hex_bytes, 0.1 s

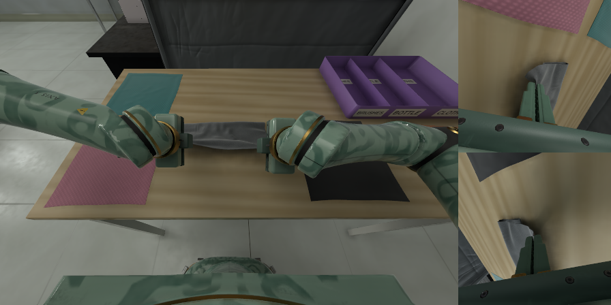R 101 348 241, -6 83 55, -2 55 -83, 1. L -124 354 259, 5 83 56, 0 -56 83, 2. Base. Head 0 57. Camera 401, 0 84 54, 100 0 0

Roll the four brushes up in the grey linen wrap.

80682286080A801800FFE8057E5854800800800FFF800800800800800
